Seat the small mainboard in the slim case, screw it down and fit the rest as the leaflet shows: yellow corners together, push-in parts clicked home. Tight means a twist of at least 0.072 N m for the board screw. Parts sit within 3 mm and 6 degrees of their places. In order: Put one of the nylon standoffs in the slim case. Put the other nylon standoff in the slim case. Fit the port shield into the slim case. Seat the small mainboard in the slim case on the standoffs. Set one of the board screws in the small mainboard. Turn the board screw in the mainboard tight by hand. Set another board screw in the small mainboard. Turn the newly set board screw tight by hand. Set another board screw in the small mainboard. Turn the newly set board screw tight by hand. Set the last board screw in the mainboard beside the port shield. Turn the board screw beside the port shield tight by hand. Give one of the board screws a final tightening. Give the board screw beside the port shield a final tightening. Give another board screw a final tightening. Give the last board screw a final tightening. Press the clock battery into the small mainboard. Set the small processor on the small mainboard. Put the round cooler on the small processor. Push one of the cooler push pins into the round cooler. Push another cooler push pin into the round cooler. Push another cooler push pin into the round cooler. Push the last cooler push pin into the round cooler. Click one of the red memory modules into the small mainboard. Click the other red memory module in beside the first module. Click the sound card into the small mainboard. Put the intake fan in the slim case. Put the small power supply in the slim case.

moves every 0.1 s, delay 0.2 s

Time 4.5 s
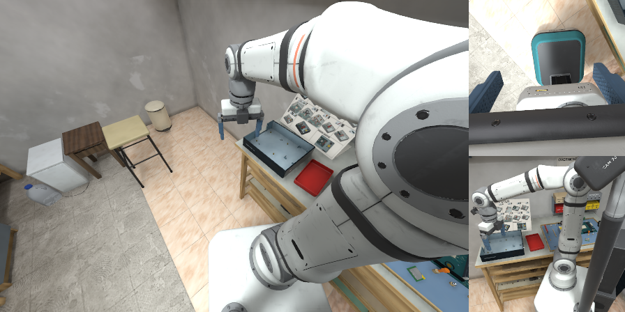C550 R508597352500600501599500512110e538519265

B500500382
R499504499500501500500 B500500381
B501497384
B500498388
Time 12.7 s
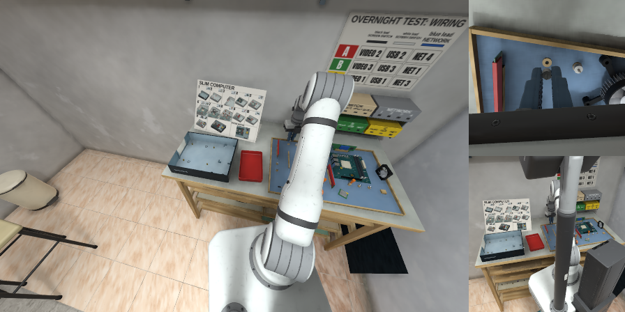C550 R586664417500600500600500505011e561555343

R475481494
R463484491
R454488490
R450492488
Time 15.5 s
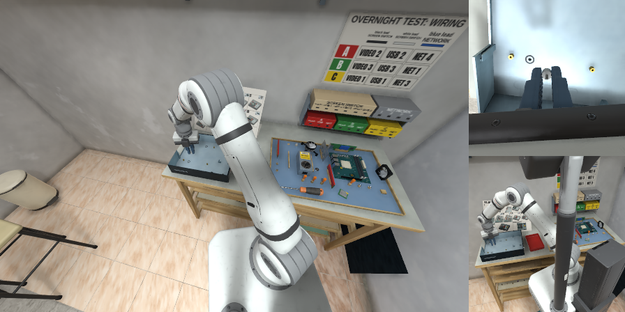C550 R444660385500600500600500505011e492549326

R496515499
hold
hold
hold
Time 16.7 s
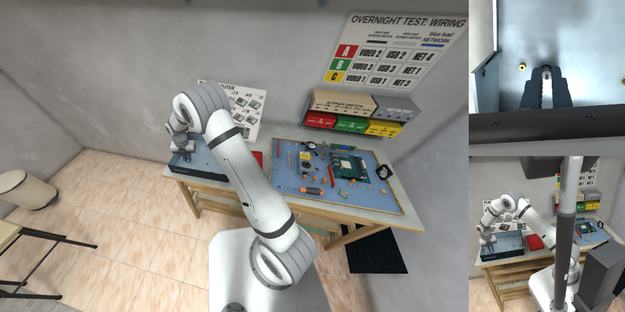C550 R440672384500600500600500505011e487555329

R500508500
R500507500
R501507500
R501508500
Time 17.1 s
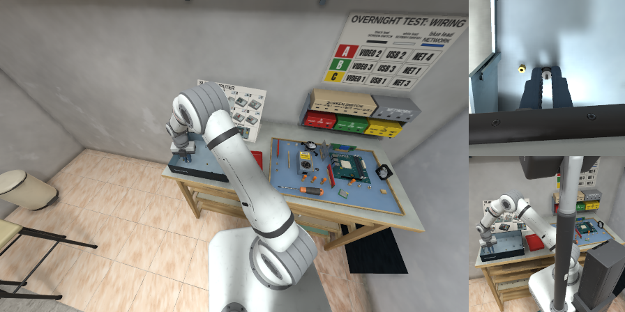C550 R440673384500600500600500505011e487556330

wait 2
R501506500
R501504500
R501503500
R501502500
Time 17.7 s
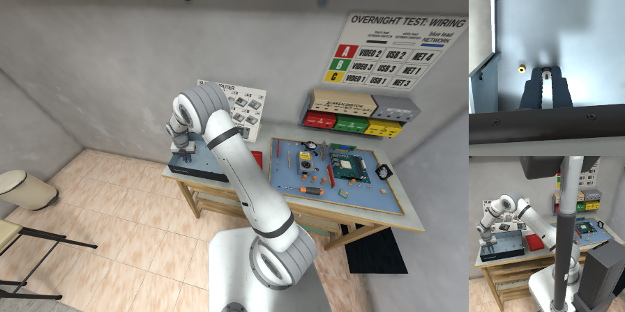C550 R440673384500600500600500505011e487556330

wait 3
R501502500500501500514
R501502500500501499508
R501502500501500499500
hold
hold
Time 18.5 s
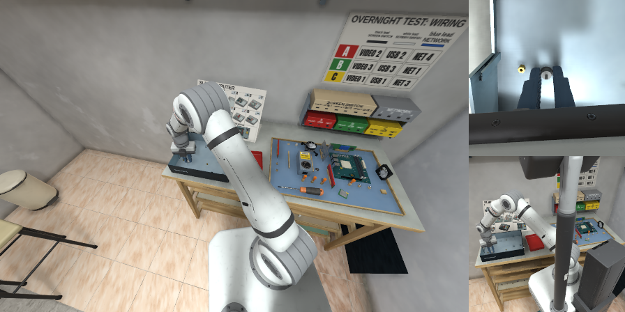C550 R440672384500600500600500505025e487556329

hold
hold
hold
R502493500
R506482501500500500503
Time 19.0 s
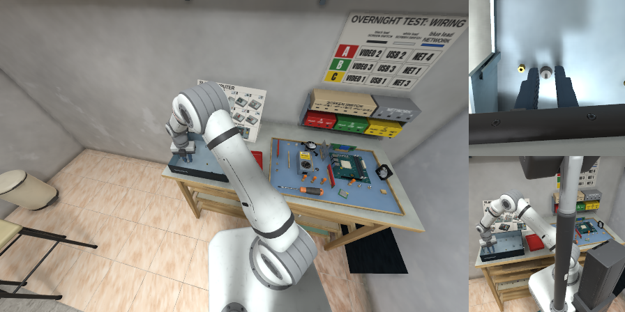C550 R440672384500600501600500505019e487556329

R517473503
R529472505
R540476508
R547482509499500500500
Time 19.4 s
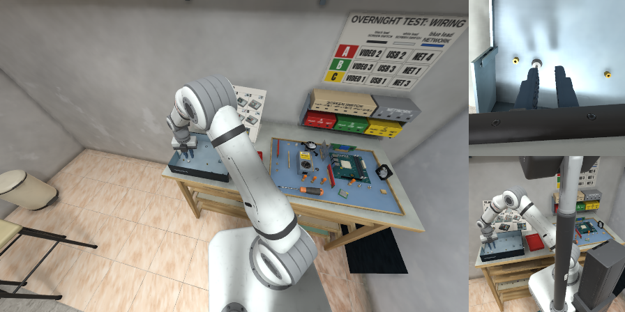C550 R450659386500600501600500505022e493548326

R551489510
R552494510
R552497510
R552499510
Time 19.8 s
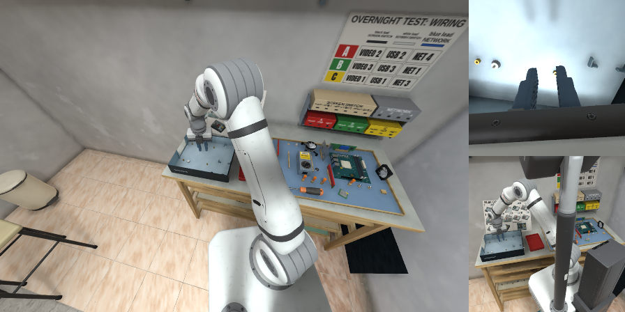C550 R469654390500600500600500505022e506541325

R553501510
R554503510
R553504511
R553504511
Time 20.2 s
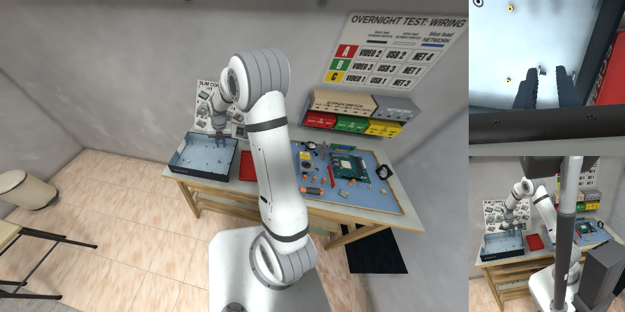C550 R492652394500600500600500505022e517538325

R553503511
R553503510
R553504510500500500500
R553504510
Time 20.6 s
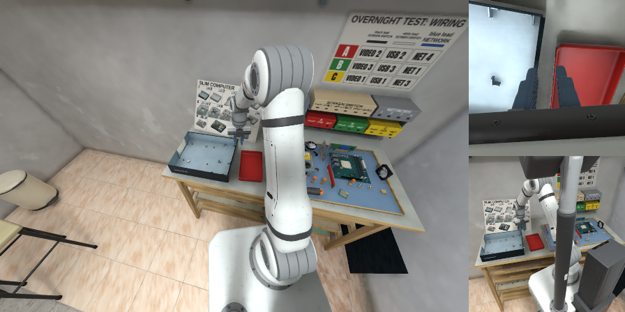C550 R515652399500600500600500505022e527537327

R553504510
R553504511
R553504511
R553504511
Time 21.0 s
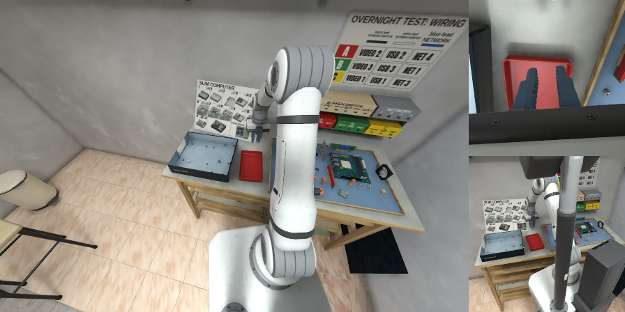C550 R538652404499600500600501505022e538539330

R553505510
R553505510
R553506510
R553508511
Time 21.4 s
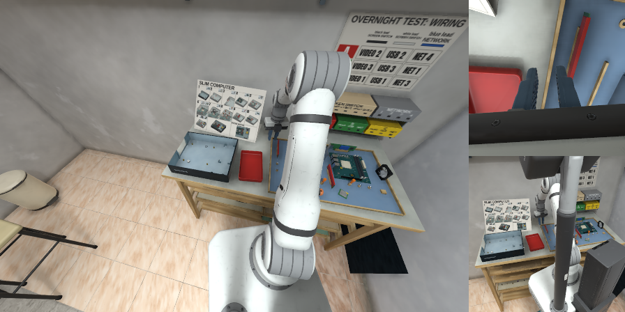C550 R561653408500600500600500505022e548542333

R553511510
R552513510
R547517509
R540521508
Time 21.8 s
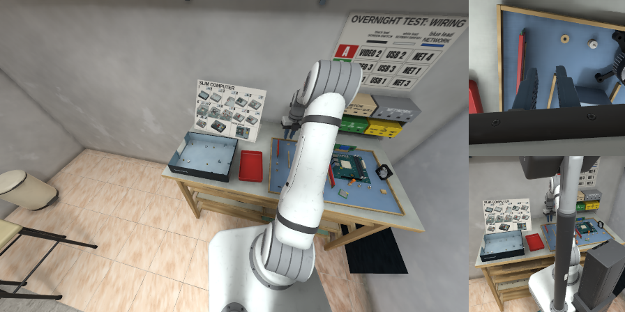C550 R584655413500600500600500505022e559549338

R527523506
R515522503
R505515501
hold
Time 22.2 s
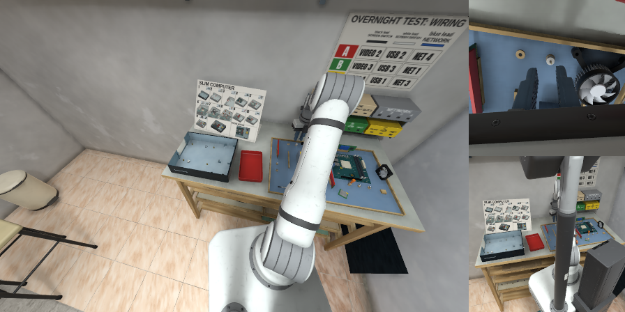C550 R596663415500600500600500505022e567556342

hold
hold
R500512500
R500519500
R500521500
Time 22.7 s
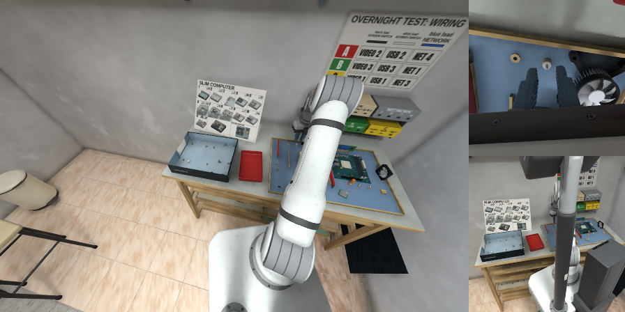C550 R597665415500600500600500505022e567557343

R500518500
R500512499
hold
hold
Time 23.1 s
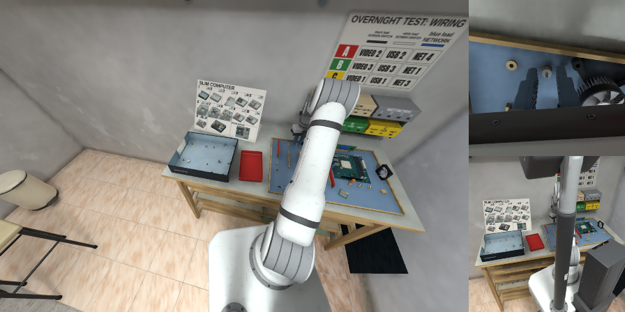C550 R597671415500600500600500505022e568560345

R500504500500500500478
R500504500
hold
hold
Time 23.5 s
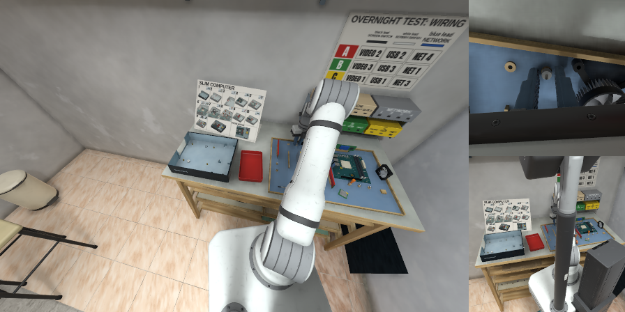C550 R597671415500600500600500505011e568560345

hold
hold
R500498500
R500492500
R500486500
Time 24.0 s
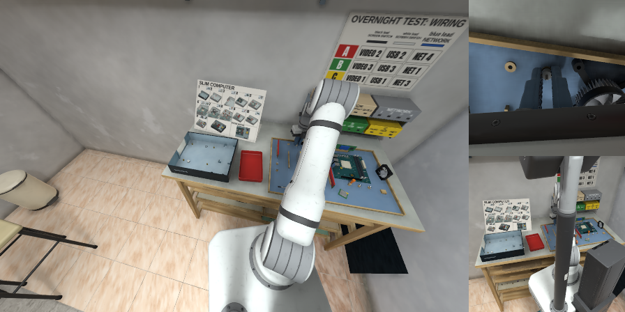C550 R597671415500600500600500505011e568560345

R500486500
R500492500
hold
hold
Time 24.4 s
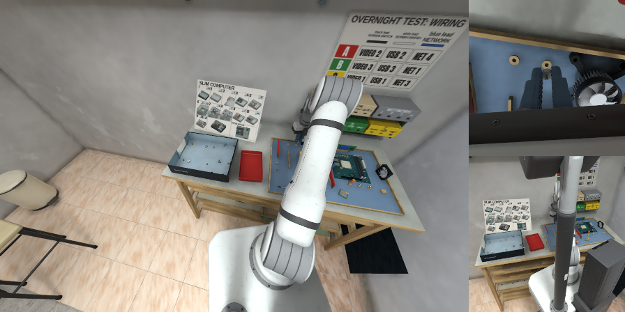C550 R597664415500600500600500505011e567557343

R500504500
R500502500
R496494500
R490485500
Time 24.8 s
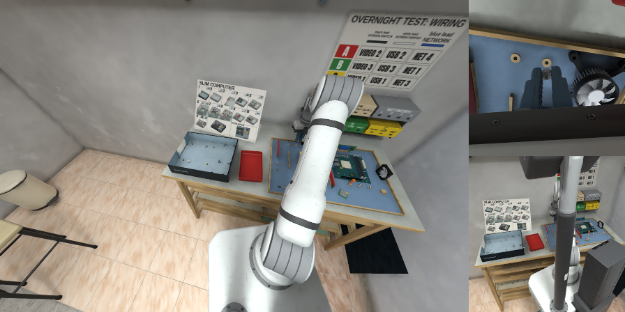C550 R597664415500600500600500505011e567557342

R476481499
R463482499
R453487499
R449491499
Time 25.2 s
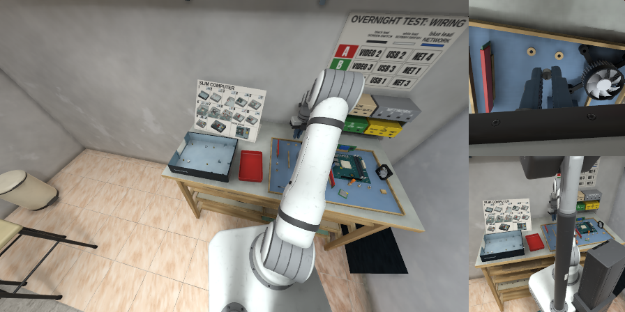C550 R587655415500600500600500505011e561551339

R447495499
R446498499
R446501499
R447502499
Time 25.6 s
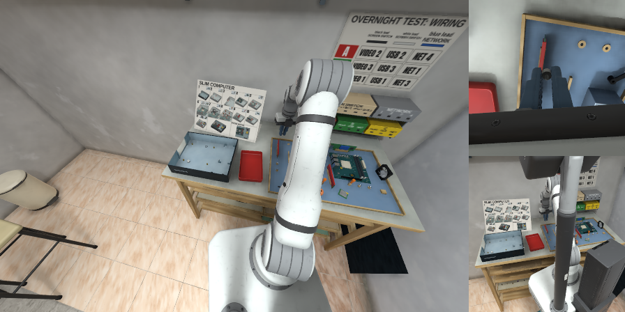C550 R564651415500600500600500505011e549545337

R447503499
R446503499
R446503499
R447503499
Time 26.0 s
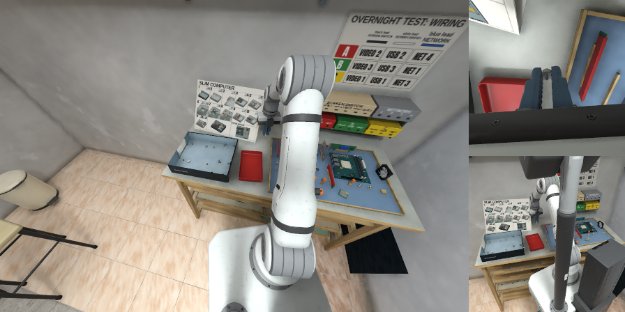C550 R541650414500600500600500505011e539543336

R447504499
R446504499
R446504499
R446504499
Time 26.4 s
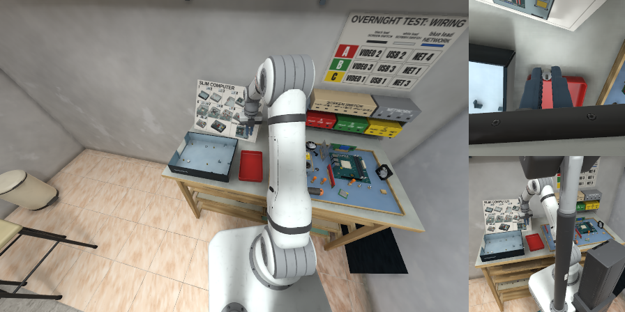C550 R518650414500600500600500505011e528544336

R447505499
R447507499
R447509499
R447511499
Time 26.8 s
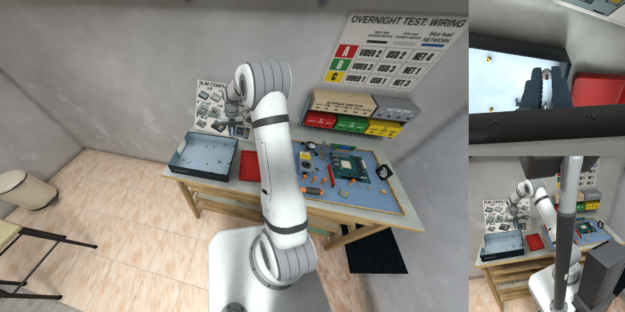C550 R495651414500600500600500505011e517547336

R447515499
R450519499
R457526499
R465531500
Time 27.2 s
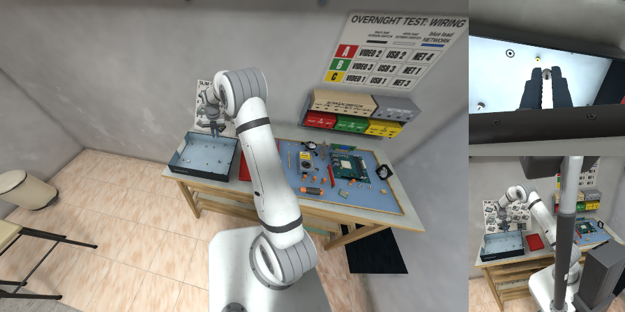C550 R470657413500600500600500505011e506554339

R478530500
R490524500
R498515499
hold
